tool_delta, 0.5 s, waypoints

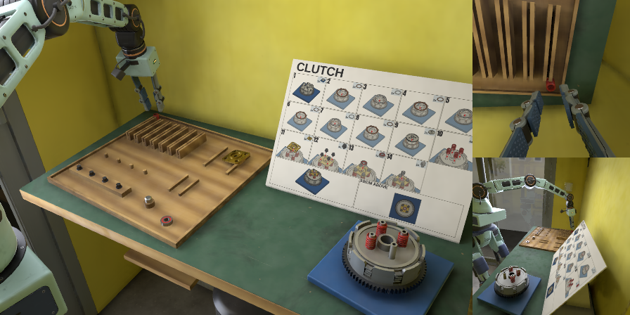R -278 537 1143, 7 97 25, -97 0 26, 31. Base. Camera 610, -3 54 84, 100 6 0

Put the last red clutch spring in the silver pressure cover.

R507501524500500500501 B500500500
